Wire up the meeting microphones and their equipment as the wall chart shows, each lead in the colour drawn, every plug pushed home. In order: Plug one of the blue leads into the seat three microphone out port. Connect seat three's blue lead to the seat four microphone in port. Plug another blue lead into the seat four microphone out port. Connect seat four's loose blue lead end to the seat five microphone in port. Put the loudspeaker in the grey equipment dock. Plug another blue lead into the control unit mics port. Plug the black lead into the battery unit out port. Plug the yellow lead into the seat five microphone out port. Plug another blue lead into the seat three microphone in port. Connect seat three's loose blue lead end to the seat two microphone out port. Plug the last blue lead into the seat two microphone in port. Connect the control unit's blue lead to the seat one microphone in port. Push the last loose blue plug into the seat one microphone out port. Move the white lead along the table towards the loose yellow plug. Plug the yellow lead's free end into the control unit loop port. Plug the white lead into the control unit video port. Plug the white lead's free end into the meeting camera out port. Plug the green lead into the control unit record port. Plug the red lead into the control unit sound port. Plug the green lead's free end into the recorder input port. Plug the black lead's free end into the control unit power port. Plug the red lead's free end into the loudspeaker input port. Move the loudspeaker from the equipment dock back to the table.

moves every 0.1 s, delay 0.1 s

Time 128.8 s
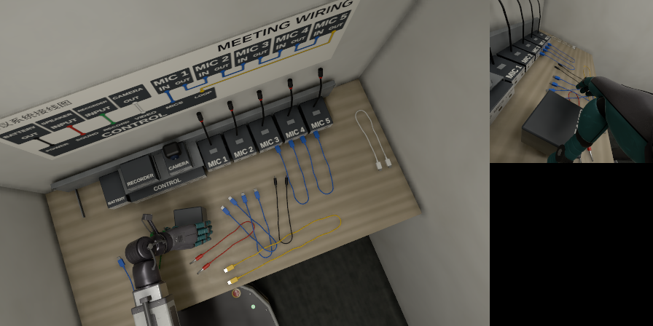C579 R450804251497598520599500513093t514475615i521619609m504620613r488621610l471615588e433753210

R499504505500501500500
R499504504
R499504504500501499500
R499505503
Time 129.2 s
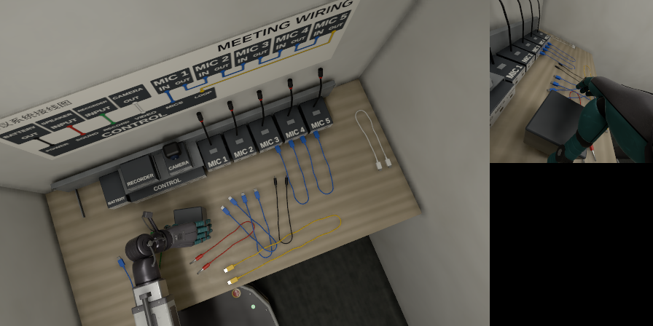C579 R450806252498598521599500511093t514475615i521619609m504620613r488621610l471615588e432755212

R499506503500501500500
R499506502
R499505502
R500505502
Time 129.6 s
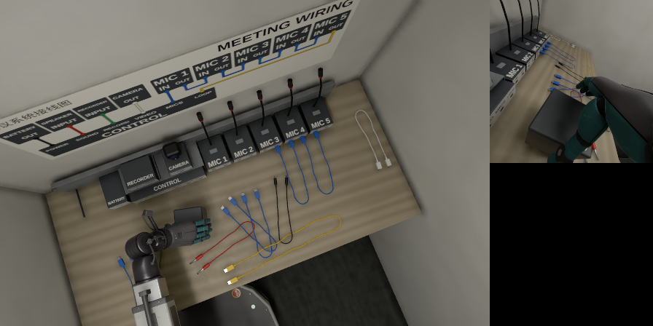C579 R449808253498598521599500510093t514475615i521619609m504620613r488621610l471615588e432757213

R500505502
R500506501
R500506501
R500506501
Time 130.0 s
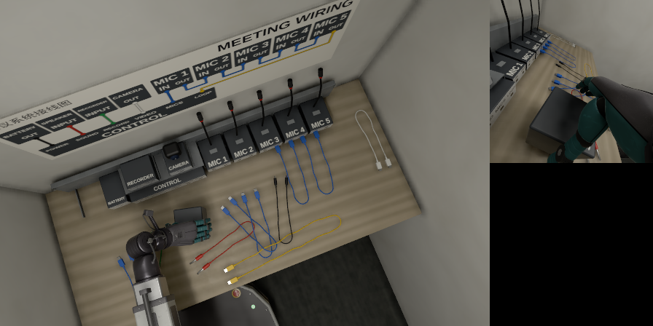C579 R449810253498598521599500510093t514475615i521619609m504620613r488621610l471615588e432759213

R500505501
R500505501
R500506501
R500506500
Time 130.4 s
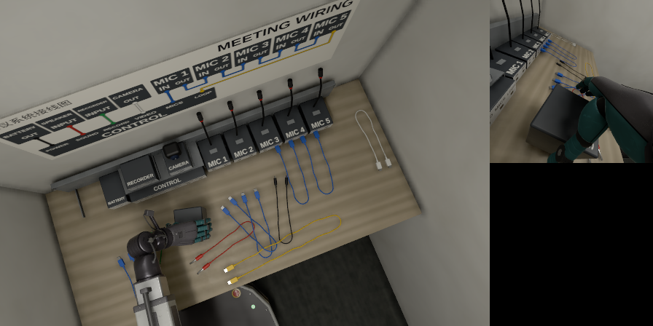C579 R449813253498598521599500510093t514475615i521619609m504620613r488621610l471615588e432761213

R500505500
R500505501
R500506501
R501505501
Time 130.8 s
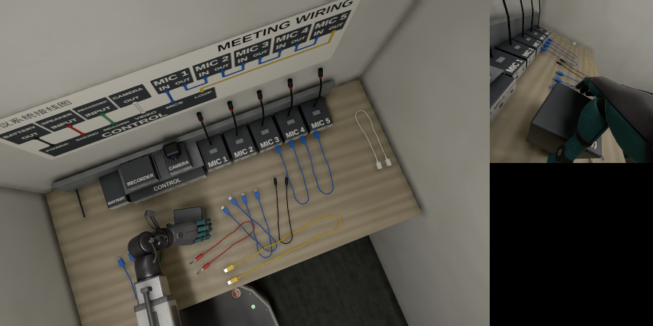C579 R449815253498598521599500510093t514475615i521619609m504620613r488621610l471615588e432762213

hold
R500501501
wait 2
Rt501503501i500497502m500497502r500496503l501497503
Rt501505502i500495504m500495504r500494504l501495504
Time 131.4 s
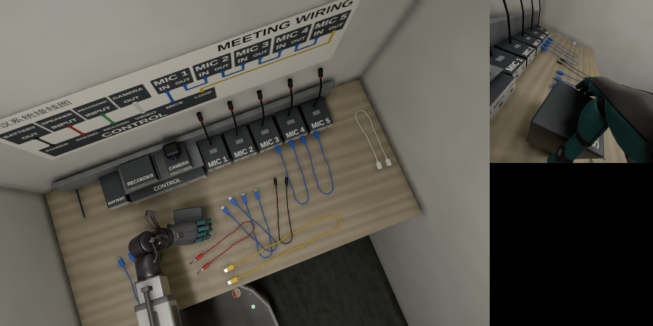C579 R449815253498598521599500510093t514475615i521618610m504620614r488620610l471615588e432763213

Rt501505502r500494504l501495504
Rt500505502i500495503m500495503r500494504l500495504
Ri500494503m500495503r500495503l500495504
Ri500494503m500495503r500499500l500495504
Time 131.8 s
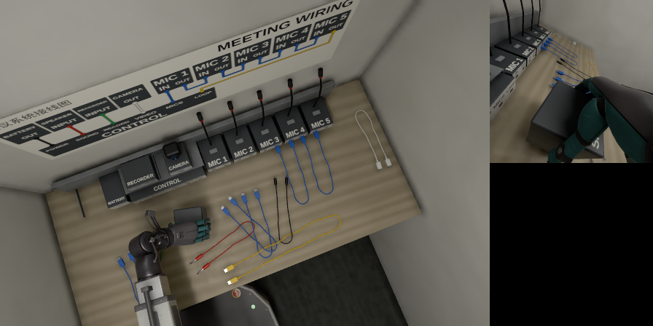C579 R450815253498598521599500510093t515481617i521612614m504613618r488614615l472609593e432763213

Rt500502501i500496503m500496503l500500501
Rt500502501i500497502m500495503
Rt500503502i500501500m500495503r500501500
Rt500504502m500495502r500502499
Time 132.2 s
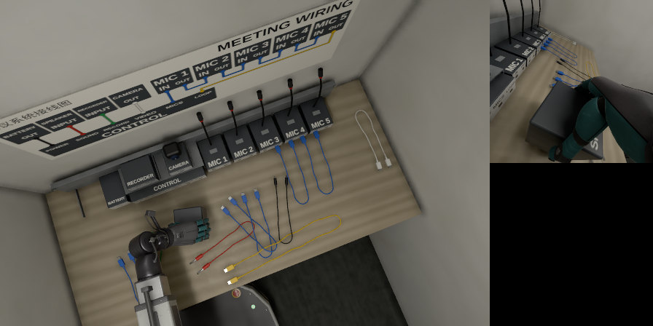C579 R450815253498598521599500510093t515484619i521609616m504607622r488614614l472609593e432763213

Rt500504502i500501499m500495501
Rm500495501l500500499
Rt500503502m500495500
Rt500500499i500499500m500499500
Rt500508501i500495502m500498500r500499500
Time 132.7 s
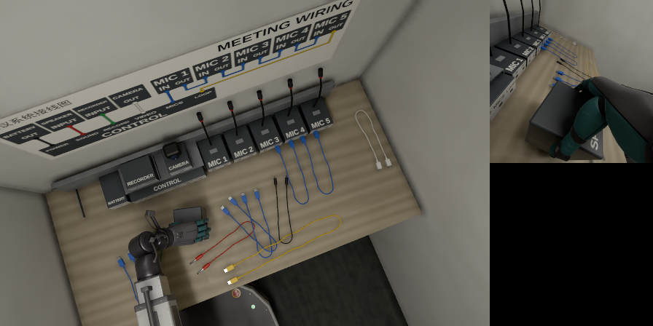C579 R449815253498598521599500510093t515486620i521609616m504603623r487615614l472609593e432763213

Rt500510502
Rt500510502i500495502m500496501
Rt500509502i500495502m500495501r500501500
Rt500510502
Rt500511502i500495502m500494501
Rt500513503i500494502r500499501
Rt500515503r500498501
Rt500516503i500493502m500494501r500497501
Rt500518503r500497501
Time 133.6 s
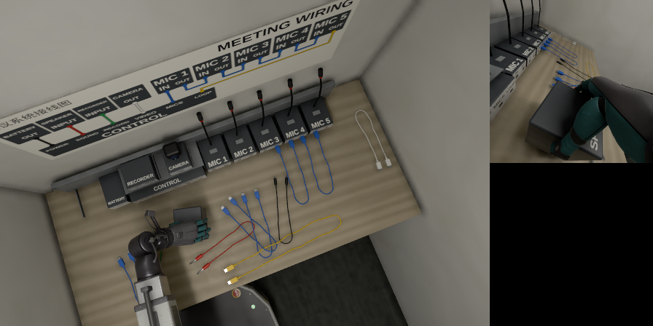C579 R449815253498598521599500510093t515490621i521606617m504602623r488614614l472609593e431763213

Rt500519503i499492503m500493501
Rt500521503r500500501
hold
Rt500523503i500490503m500492501r500499500
Rt500524503i500489503r500496502
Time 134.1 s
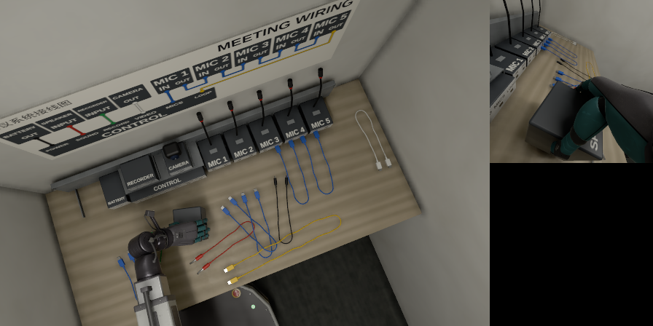C579 R449815253498598521599500510093t515490621i521606617m504601623r488612616l472609593e431763213

Rt501526503
Rt501528502i500489502m500492500r500499501
Rt501530502m500492500r500498501
Rt501531502m500491500r500496501
Rt501532502i500490503
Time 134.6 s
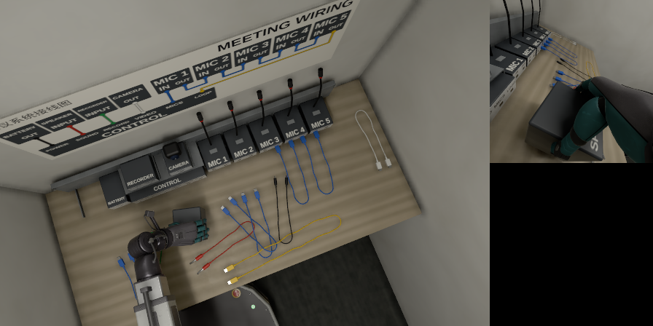C579 R449815253498598521599500510093t515490621i521604617m504601623r487609617l472609593e431763213

Rt501533502i500489503m501490501
Rt501534501i500488503m501489501r500499501
Rt502535501i500486503m501488501r500499500
hold
Rt502537500i500485504m501486501r500495502l500499500
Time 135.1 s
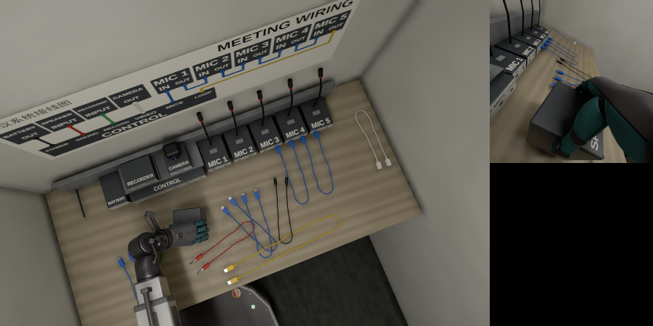C579 R449815252498598521599500510093t514492622i520605617m503602623r487611616l472609593e432763213

Rt502538500i500484504r500497501
hold
Rt503539499i500482504m501485501r501496501l500498502
R502497504
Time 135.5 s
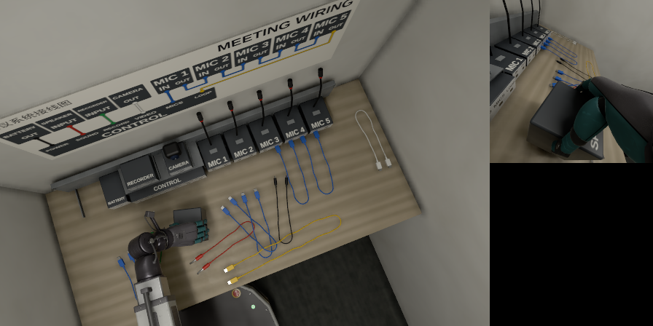C579 R449815252498598521599500510093t514492622i520606617m503602623r487610616l472608593e432762213

R501488503m501484501r500498501l500497502
R494481502t502539499l500499501
R480476499500499499500
R467475495500498500500t498537499i501480505m501482501r501497501l500499501
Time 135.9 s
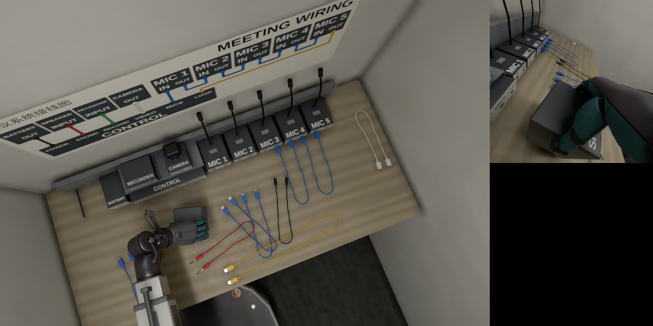C579 R449812253498598521599500510093t517493622i520607617m504603623r487610616l472607595e431760213

R458482494499496500500
R455490495499495500500t497537499r501496502l500494504
R453496495500495500500
R454497495500496501500
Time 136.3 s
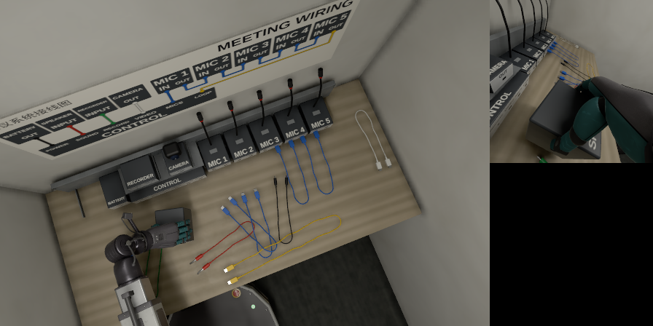C579 R430806251498598520599499516093t516493623i521607617m504603623r488610616l472607595e414756211

R454496495500496501500t496538499r500494502l500497502
R454496495500495501500
R454495494500495501500
R455495494499495500500
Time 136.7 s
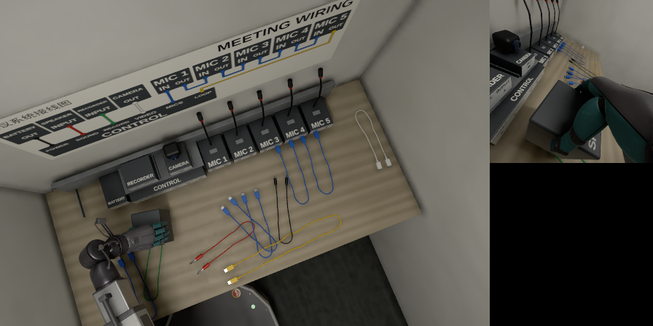C579 R410807248496598520598500522093t516493622i521607617m504602623r487609617l472606595e399756208

R455495495499495500500t495538498r501497501
R455496495500496501500
R455495495500496501500
R455495495500495501500
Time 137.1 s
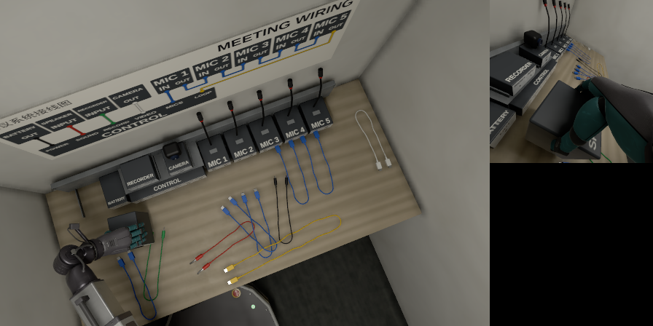C579 R391807246495598520596499528093t515493622i521607617m504602623r488609616l472606595e383756206

R455495495499495501500
R455495496499496501500
R456495498500497500500t495537498m502482501r500495502l500497502
R458495506500497500500
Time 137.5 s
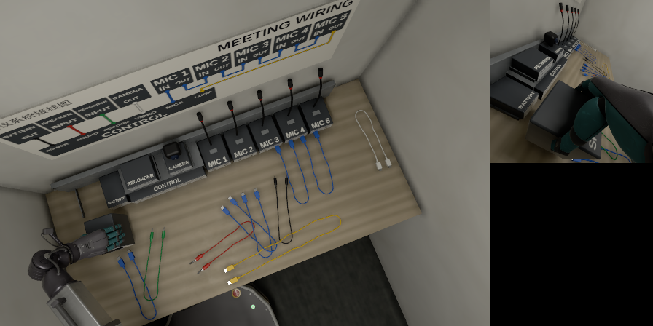C579 R372807244494598519594500533093t515493622i521607617m504602623r488610616l472607595e367756205

R464495519
R471496531
R478496539500500501500
R484497542
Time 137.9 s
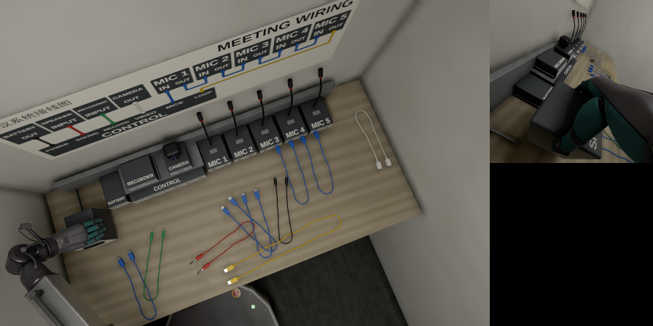C579 R358807250494598519594499535093t514493622i521607617m504603623r488610616l472607595e356756212

R486496544
R487496541
R488496536
R492496528
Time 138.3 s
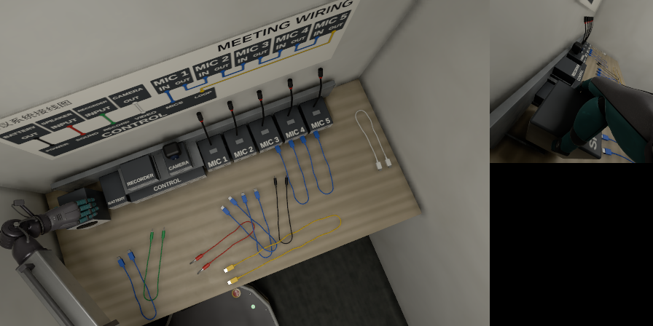C579 R350808268493598519594500535093t515493622i521607617m504603623r488610616l472607595e348757229

R495495520i501480504r500493502l499498502
R497494512
R499494505
Rt496536498r500496502l500497502
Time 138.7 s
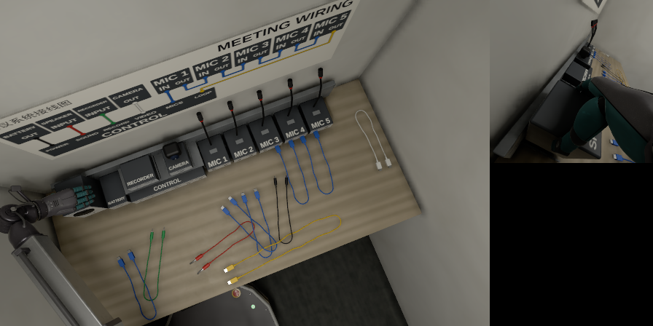C579 R347808278493598519594500535093t515493622i521606617m504603623r488609617l472607595e344757238

hold
hold
Rm501481501r500493503
Rr500491503l499500500
Rl499501499
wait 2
Rt496535499r500493502l500498502
R502493499
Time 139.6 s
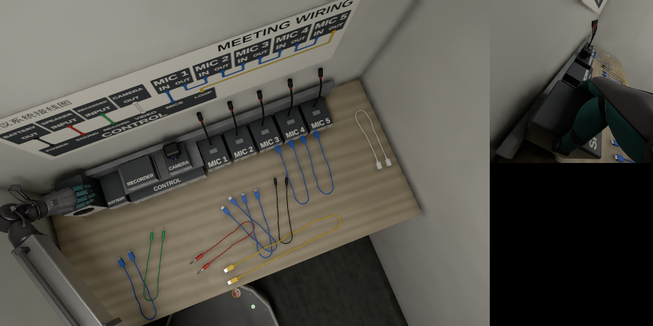C579 R347808278493598519594500535093t514493622i521606617m504603623r488609617l471608594e344757238

hold
Rr500495502l500499501
Rr500496502l500494504
hold
R502495499r500493502
R502496497r500492503
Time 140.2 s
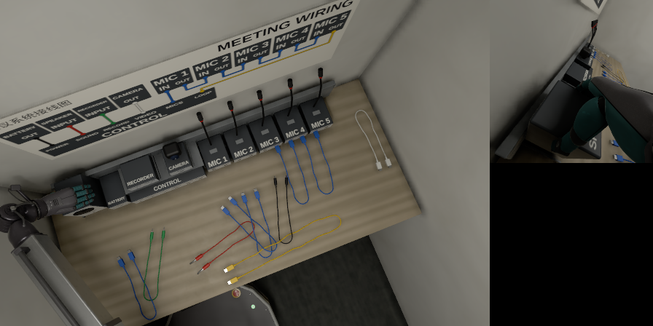C579 R347808278493598519594500535093t514493622i521606617m504602623r488610616l471606595e344757238

R502497496
R502497495r500495502l500496502
R502498496r500493502
R502498497
